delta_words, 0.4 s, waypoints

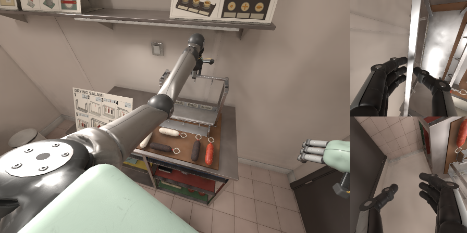R 450 391 188, 27 87 41, -84 1 55, 45, tips 0 -32 145, 23 31 146, 0 31 147, -23 31 146. L 126 413 760, 13 90 42, -24 44 -87, 13, tips 0 19 145, 23 -11 146, 0 -11 147, -23 -11 147. Base. Camera 1588, 0 72 69, 100 0 0

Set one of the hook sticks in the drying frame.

R right 0 open 1t500500500i500500500m500500500r500500500 L left 9 up 18 near 31 tipaway 10 tipright 3 open 16t500509500i500489500m500488500r500488500 B500500500
